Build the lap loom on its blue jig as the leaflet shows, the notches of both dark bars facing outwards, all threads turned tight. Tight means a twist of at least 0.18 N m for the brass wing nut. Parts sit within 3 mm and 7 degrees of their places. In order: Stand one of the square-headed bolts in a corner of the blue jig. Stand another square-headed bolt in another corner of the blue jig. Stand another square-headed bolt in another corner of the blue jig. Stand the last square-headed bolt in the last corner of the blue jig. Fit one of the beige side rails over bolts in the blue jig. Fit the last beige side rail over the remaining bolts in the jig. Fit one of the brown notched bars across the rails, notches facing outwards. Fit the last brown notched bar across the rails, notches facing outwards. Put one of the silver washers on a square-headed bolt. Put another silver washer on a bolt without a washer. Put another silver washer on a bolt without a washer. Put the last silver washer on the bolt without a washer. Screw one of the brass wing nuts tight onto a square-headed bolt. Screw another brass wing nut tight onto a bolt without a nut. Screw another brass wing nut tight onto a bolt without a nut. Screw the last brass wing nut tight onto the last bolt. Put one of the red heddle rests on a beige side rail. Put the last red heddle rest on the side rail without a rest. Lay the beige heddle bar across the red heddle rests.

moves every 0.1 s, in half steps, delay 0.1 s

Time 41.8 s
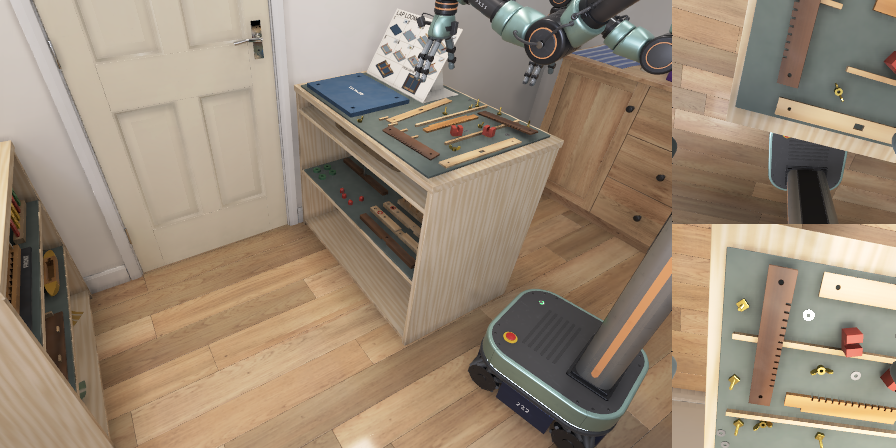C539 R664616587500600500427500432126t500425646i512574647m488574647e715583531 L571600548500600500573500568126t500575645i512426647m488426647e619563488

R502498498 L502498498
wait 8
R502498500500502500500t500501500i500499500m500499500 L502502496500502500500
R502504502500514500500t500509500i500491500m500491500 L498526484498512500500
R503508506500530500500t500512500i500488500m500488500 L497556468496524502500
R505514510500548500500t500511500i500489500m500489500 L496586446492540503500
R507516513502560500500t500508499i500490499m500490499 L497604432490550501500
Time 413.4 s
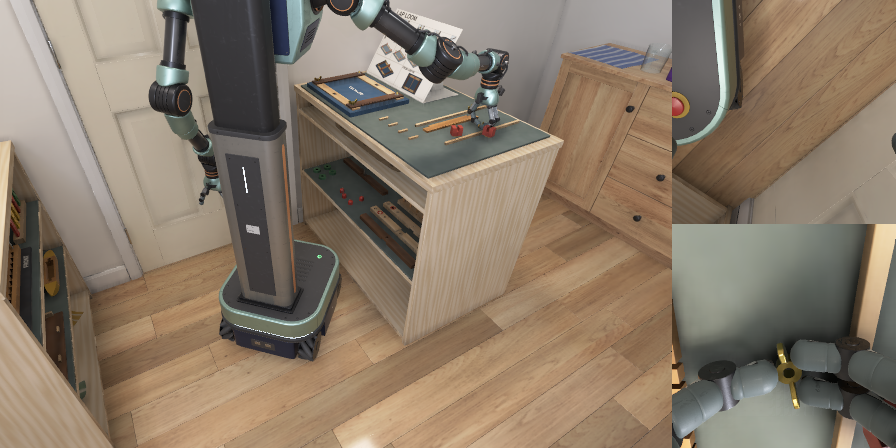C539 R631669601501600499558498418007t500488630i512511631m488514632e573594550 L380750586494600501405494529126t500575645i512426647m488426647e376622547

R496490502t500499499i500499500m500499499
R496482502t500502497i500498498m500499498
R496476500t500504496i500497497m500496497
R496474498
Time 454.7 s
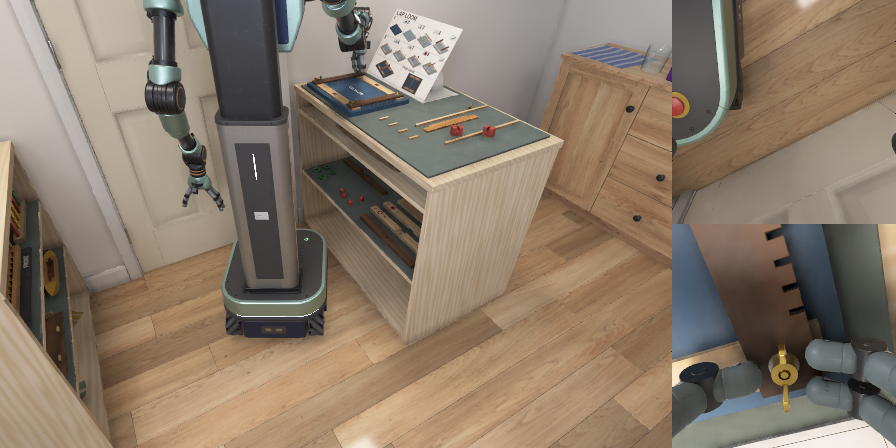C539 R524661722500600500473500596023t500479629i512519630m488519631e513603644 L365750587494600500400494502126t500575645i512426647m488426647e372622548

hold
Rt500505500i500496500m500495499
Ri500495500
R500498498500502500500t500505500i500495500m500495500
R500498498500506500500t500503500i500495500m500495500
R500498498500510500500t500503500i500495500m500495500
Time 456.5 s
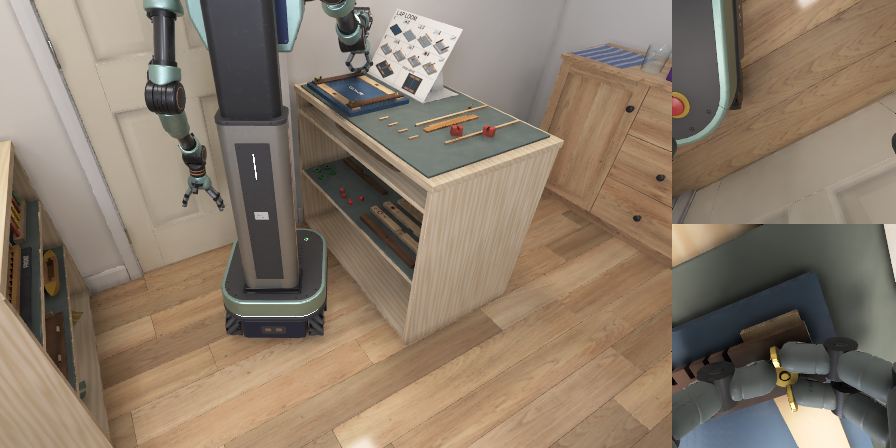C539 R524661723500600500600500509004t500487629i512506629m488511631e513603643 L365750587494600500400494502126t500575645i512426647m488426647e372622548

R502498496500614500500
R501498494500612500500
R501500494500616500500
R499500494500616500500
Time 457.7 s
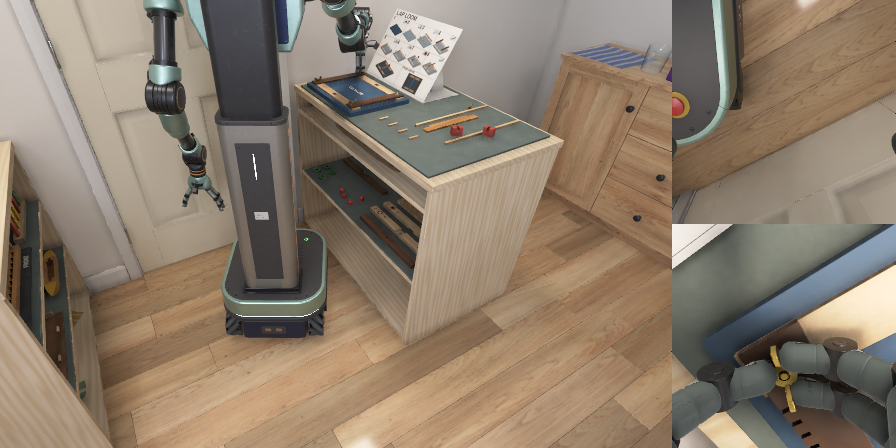C539 R524661722501600500503500400004t500487630i512506629m488510631e513603643 L365750587494600500400494502126t500575645i512426647m488426647e372622548

R499494494498490502500t500499500i500501500m500501500
R497488494500486500500t500498500i500502500m500502500
R498480496500478500500t500497500i500504500m500504500
R498472496500464500500t500496500i500505500m500505500
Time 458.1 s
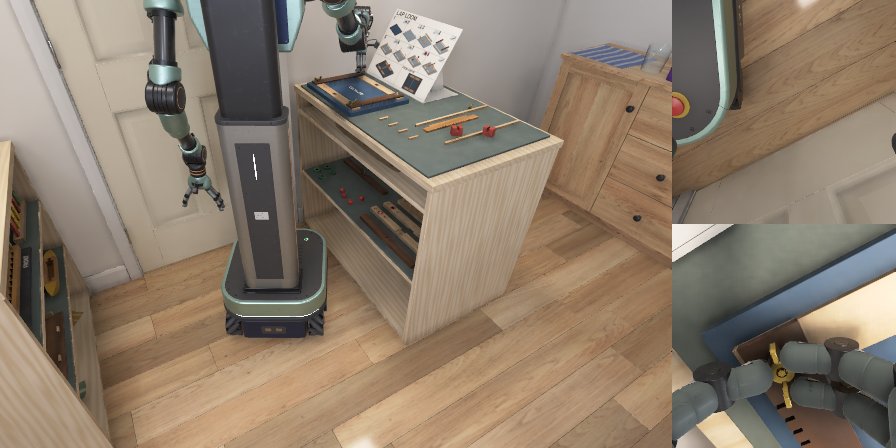C539 R524660722500600499512499401007t500485630i512507629m488511631e513603643 L365750587494600500400494502126t500575645i512426647m488426647e372622548

R500474498500434500500t500493500i500511501m500508500
R500482498500406500500t500495500i500510501
R500490498500388500500t500498499m500504499
R500494498500384500500
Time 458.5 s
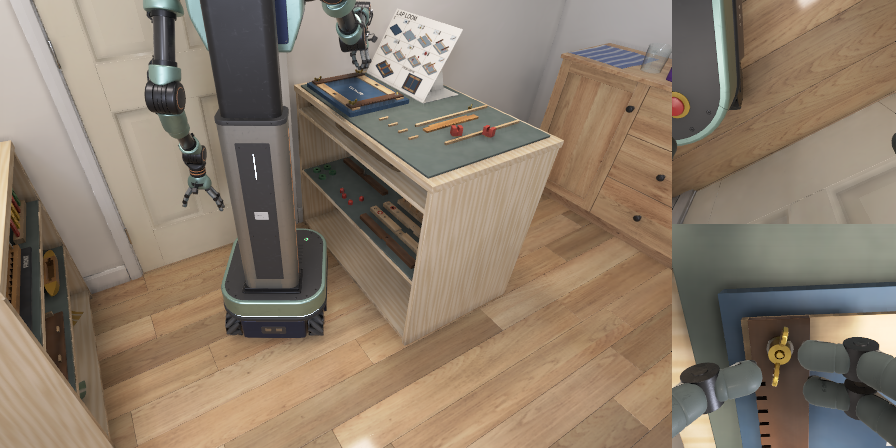C539 R524656722500600499559499419021t500479630i512517630m488519631e513603644 L365750587494600500400494502126t500575645i512426647m488426647e372622548

R500498498500382500500i500502500
R500498500500382500500
R500498500500378500500
R500498500500380500500
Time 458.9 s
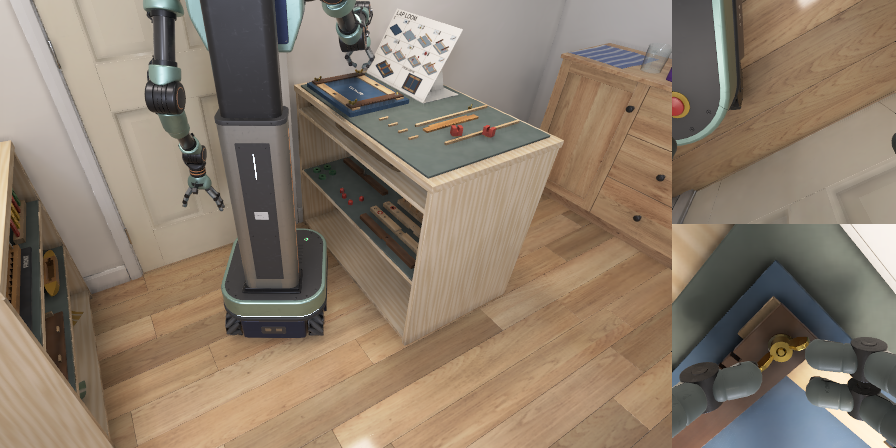C539 R524655722501600499599499489023t500480629i512519630m488519630e513603644 L365750587494600500400494502126t500575645i512426647m488426647e372622548

R500498498500378502500
R498498498500378502500
R500498498500380500500
R498498498500382500500
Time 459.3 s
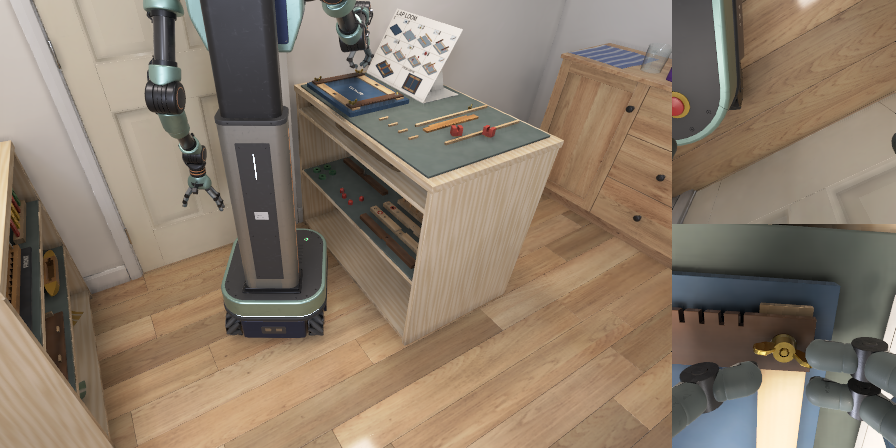C539 R524655722500600500574500567023t500480629i512519630m488519630e514603643 L365750587494600500400494502126t500575645i512426647m488426647e371622548

R498498498500380500500
R498500498500384500500
R500508498500400500500
R500518498500424500500
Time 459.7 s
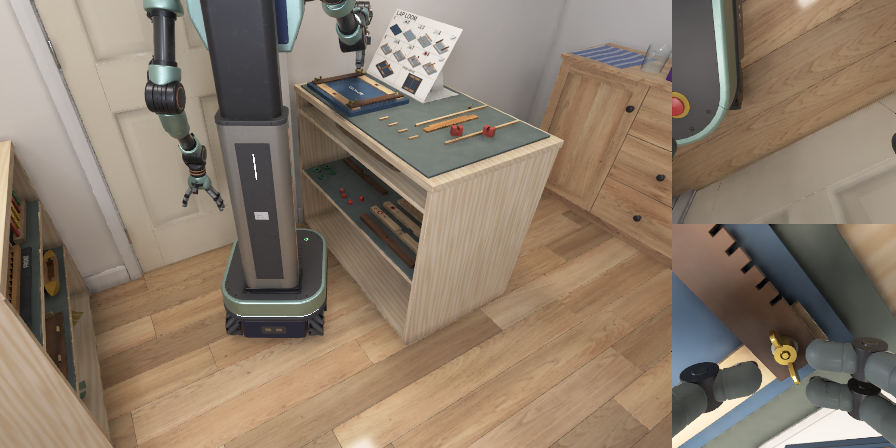C539 R524656722500600500501500600023t500480629i512519630m488519630e513603643 L365750587494600500400494502126t500575645i512426647m488426647e372622548

R500524498500456500500
R500522498500480500500
R500514498
hold
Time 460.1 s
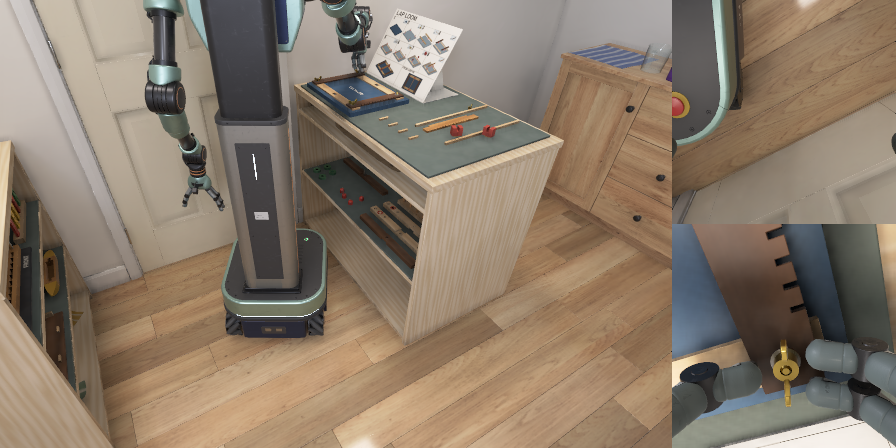C539 R524661722500600500473500596023t500480629i512519630m488519630e513603643 L365750587494600500400494502126t500575645i512426647m488426647e372622548

R498500498
hold
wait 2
Rt500505500i500495500m500495500
R500498498502502500500
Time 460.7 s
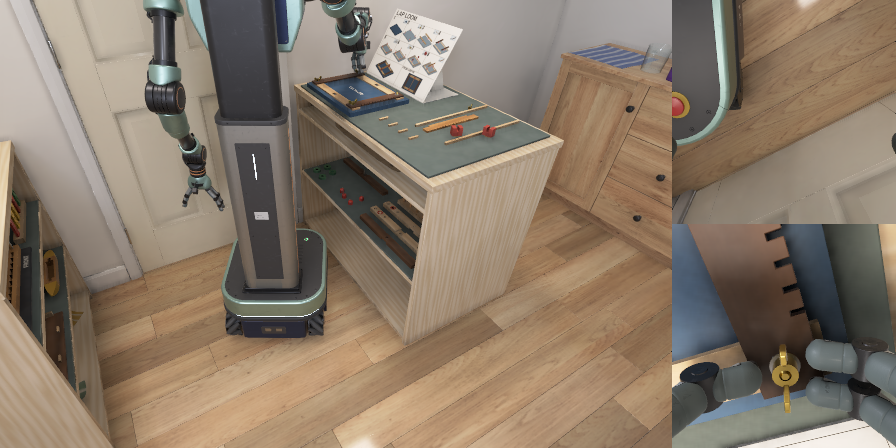C539 R524661722500600500474500596023t500480629i512519630m488519630e513603643 L365750587494600500400494502126t500575645i512426647m488426647e372622548

R500498498502506500500m500495500
R502498498500510500500t500503500i500495500m500495500
R500496498500518500500t500503500i500495500m500495500
R500496500500532500500i500495500m500495500
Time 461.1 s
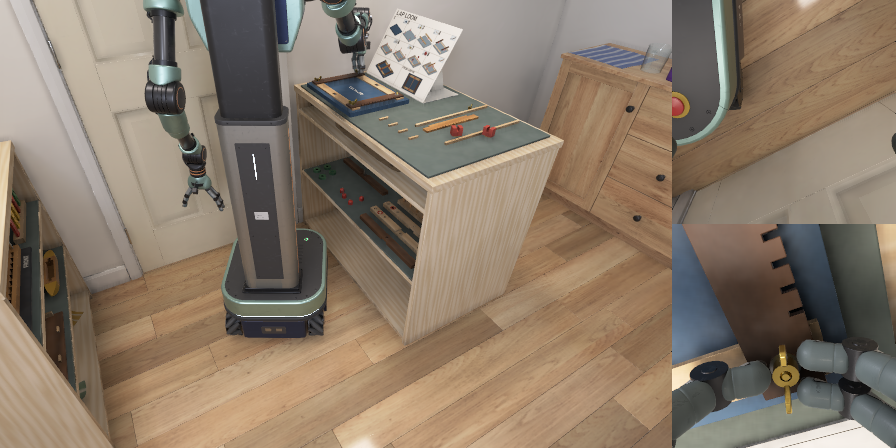C539 R524661722500600501477500597013t500484629i512514630m488514630e513604643 L365750587494600500400494502126t500575645i512426647m488426647e372622548

R500498498500558500500t500503500i500495500m500495500
R500498498500582500500t500499500i500495500m500500499
R500500498500596500500i500495500m500500499
R500500498500600500500t500500499i500500499m500498499
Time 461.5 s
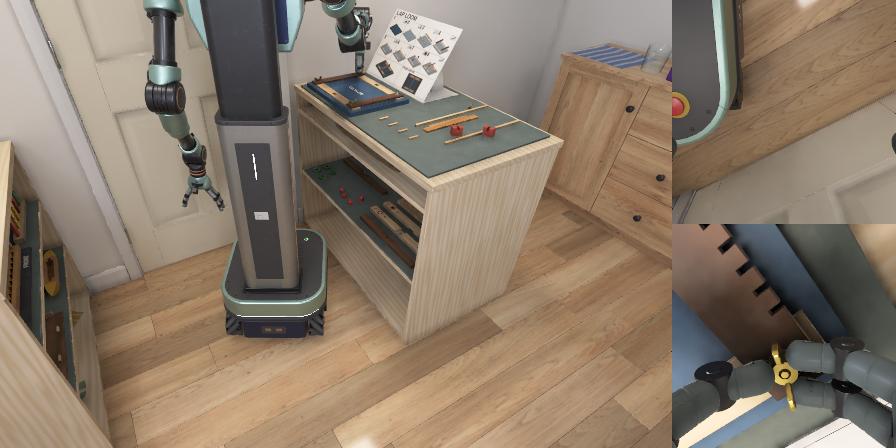C539 R524661722500600500514500599007t500486630i512509631m488511631e513603643 L365750587494600500400494502126t500575645i512426647m488426647e372622548

R502498496500600500500t500508496i500496497m500491496
R502498496500600500500t500515491i500492494m500486493
R502498496500600500500t500519488i500487492m500482490
R502498496500600500500t500517488m500483490
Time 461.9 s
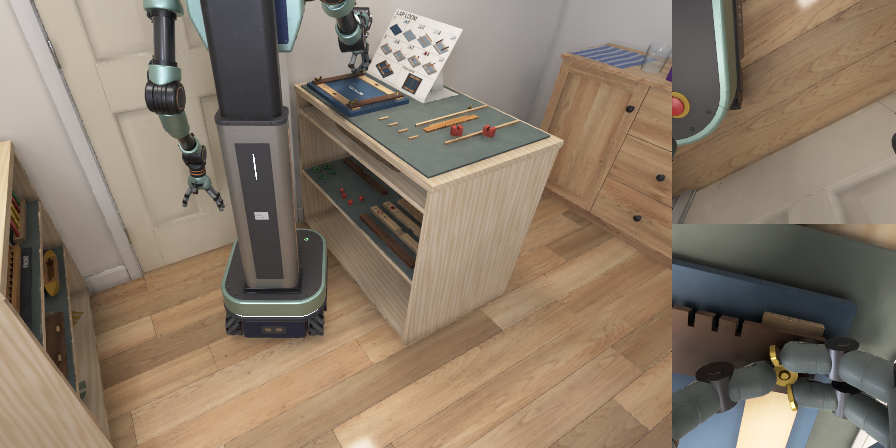C539 R524661723500600500575500566004t500488629i512506629m488511631e513603644 L365750587494600500400494502126t500575645i512426647m488426647e372622548

R504498496500602500500t500518488
R504500496500598500500i500487492m500482489
R504500496500582498500
R504500496500562498500
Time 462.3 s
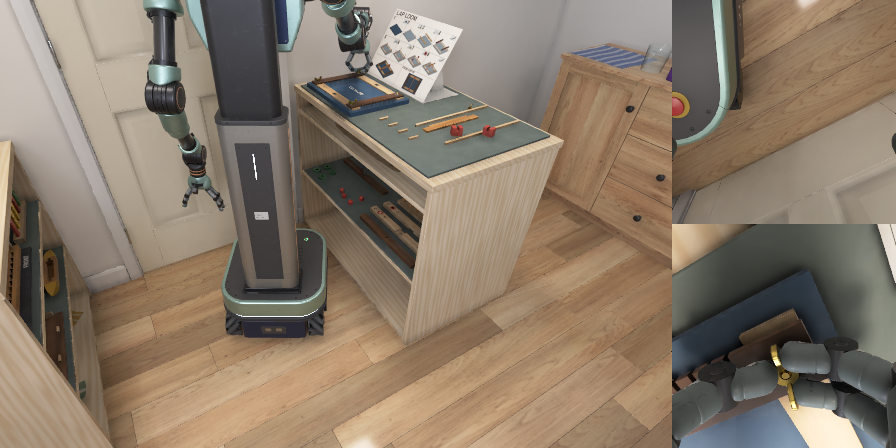C539 R524661723500600500600500502003t500488629i512506630m488511631e513603644 L365750587494600500400494502126t500575645i512426647m488426647e372622548

R502500496500552500500
R501500494500552500500
R501500494500552500500
R501500494500550498500
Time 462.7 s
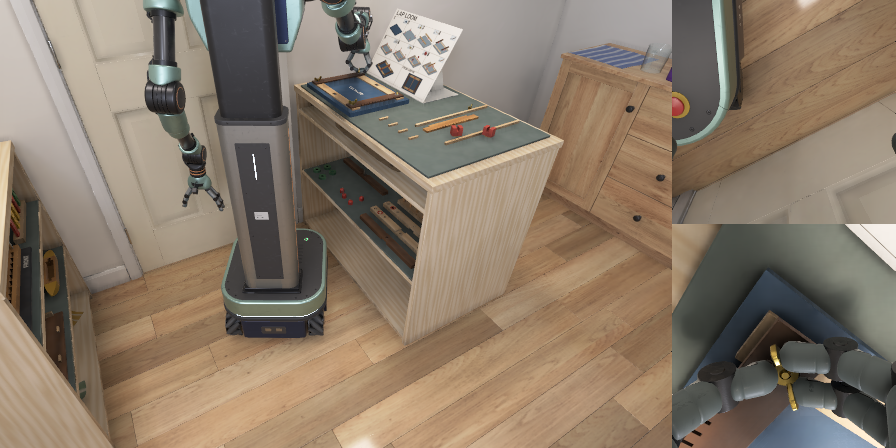C539 R524661723500600500593500462003t500488629i512506630m488511631e513603644 L365750587494600500400494502126t500575645i512426647m488426647e372622548

R501500494500538498500
R501500494500526500500
R501500494500520500500
R501500494500518500500
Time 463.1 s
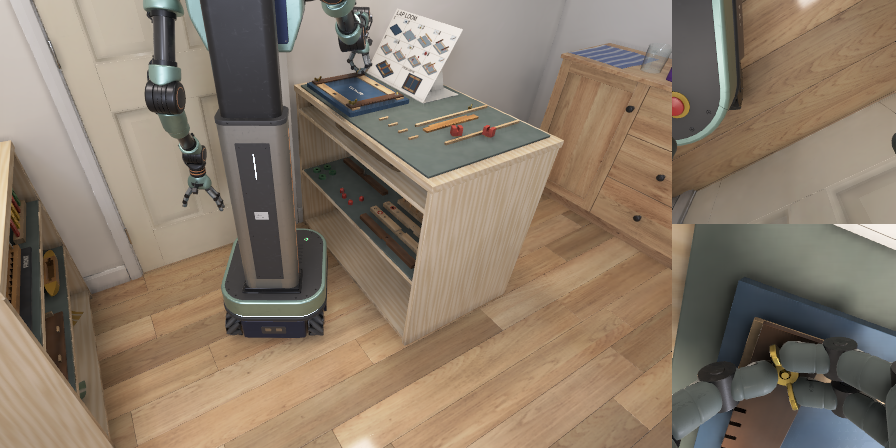C539 R524661723500600500579500438003t500488629i512506630m488511631e513603644 L365750587494600500400494502126t500575645i512426647m488426647e372622548

R501500494500518498500
R500498498500498500500
hold
hold
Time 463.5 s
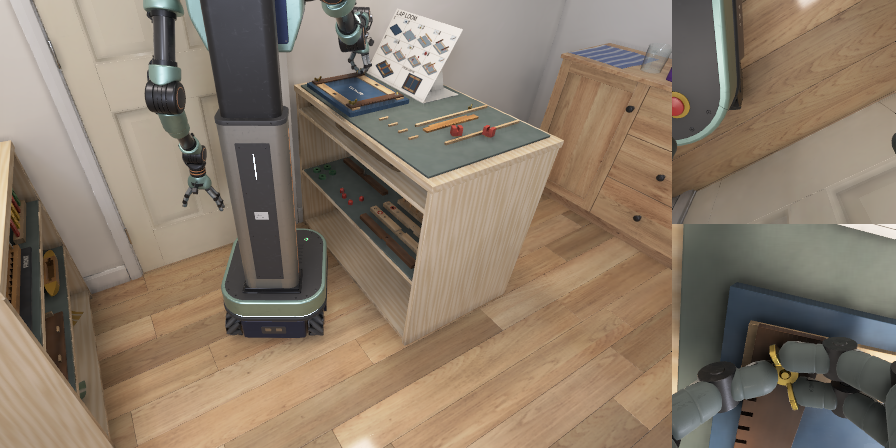C539 R524661723500600500573500432003t500488629i512506630m488511631e513603644 L365750587494600500400494502126t500575645i512426647m488426647e372622548

hold
hold
R500498498500510500500t500516488i500489493
R500498498500522500500t500513491i500492495m500486491
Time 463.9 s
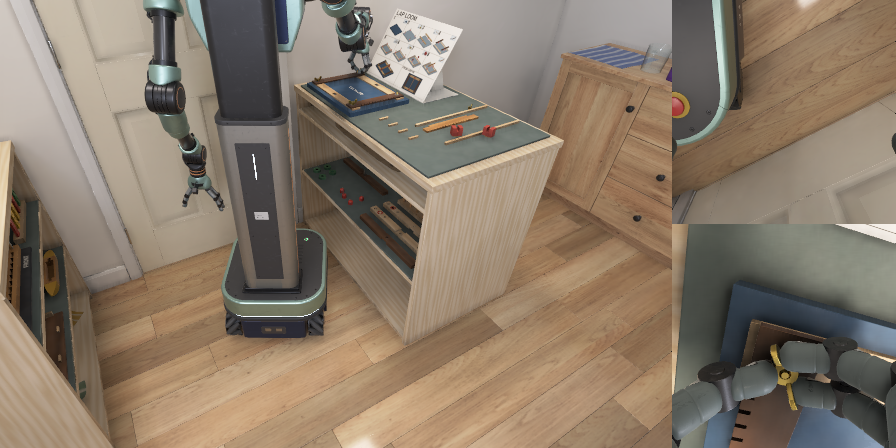C539 R524661723500600500575500434003t500488629i512506630m488511631e513603644 L365750587494600500400494502126t500575645i512426647m488426647e372622548

R500498498500528500500m500485490
R500498498500530498500t500515489i500491494m500484489
R500498498500528498500t500517488i500490494m500482488
R500498498500524500500t500518487i500489493m500481487
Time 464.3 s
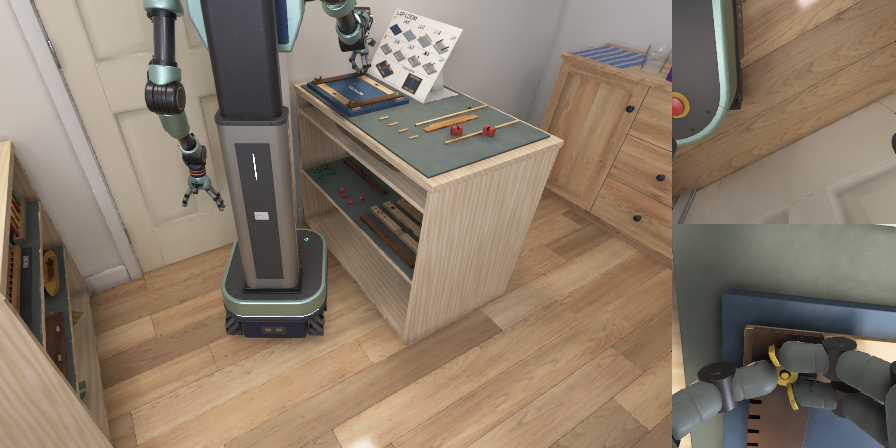C539 R524661723500600500561500421003t500488629i512505630m488511632e513603644 L365750587494600500400494502126t500575645i512426647m488426647e372622548

R500498498500518500500
R500498498500514500500
R500498498500510500500
R500498498500510500500
